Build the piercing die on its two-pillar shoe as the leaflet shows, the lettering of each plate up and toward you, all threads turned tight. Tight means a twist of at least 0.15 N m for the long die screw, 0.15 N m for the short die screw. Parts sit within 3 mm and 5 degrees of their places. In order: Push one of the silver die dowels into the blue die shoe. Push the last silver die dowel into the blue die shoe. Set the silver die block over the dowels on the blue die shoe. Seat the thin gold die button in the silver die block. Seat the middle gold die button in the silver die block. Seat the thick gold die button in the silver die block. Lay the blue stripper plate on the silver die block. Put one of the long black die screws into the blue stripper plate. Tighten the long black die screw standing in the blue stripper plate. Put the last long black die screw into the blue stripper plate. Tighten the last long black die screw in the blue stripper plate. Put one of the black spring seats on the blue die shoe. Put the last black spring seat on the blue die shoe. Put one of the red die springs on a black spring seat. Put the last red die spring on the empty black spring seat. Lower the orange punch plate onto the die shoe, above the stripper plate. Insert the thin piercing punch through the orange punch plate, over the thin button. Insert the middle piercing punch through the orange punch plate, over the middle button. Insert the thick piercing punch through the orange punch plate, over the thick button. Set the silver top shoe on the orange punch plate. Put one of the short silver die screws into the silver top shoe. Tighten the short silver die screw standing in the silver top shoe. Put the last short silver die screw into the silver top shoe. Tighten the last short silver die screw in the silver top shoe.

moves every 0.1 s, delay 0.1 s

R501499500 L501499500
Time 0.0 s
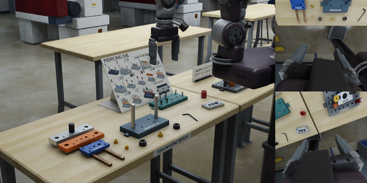C519 R630610744500600500582500558094e646500702 L522587589501600500582499557094e572484603

B500504502
B501513506
L499500498 B501526512
B501538518
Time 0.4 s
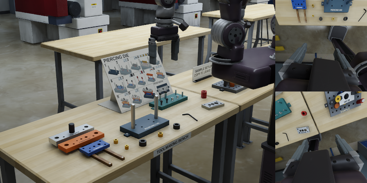C519 R627610743499600500581501558094e644500701 L521586587500600500582500558094e570484602

B502549523
B502556527
B502560529
B502561529
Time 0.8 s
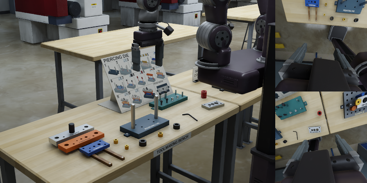C519 R598609730500600500577500564094e622500691 L503587565501600500577499564094e554485586

B502559527
B501553525
L503499500 B501545522
R503500500 B501535517
